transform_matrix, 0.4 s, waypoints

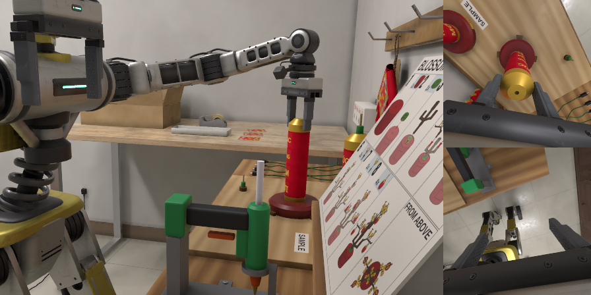R 275 -220 353, 0 0 -100, 0 -100 0, 110. L 504 378 250, 0 0 -100, -72 70 0, 55. Base. Camera 643 -654 392, -31 93 -20, 95 33 2
right matrix: 1.000 -0.001 0.001 0.275 -0.001 -1.000 0.002 -0.220 0.001 -0.002 -1.000 0.353; gripper: 0.110
left matrix: -0.698 -0.716 0.001 0.504 -0.716 0.698 0.002 0.378 -0.002 0.001 -1.000 0.250; gripper: 0.055
base: 0.000 0.000 0.000

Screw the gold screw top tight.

left matrix: -0.720 -0.694 0.001 0.505 -0.694 0.720 0.002 0.377 -0.002 0.001 -1.000 0.250; gripper: 0.050
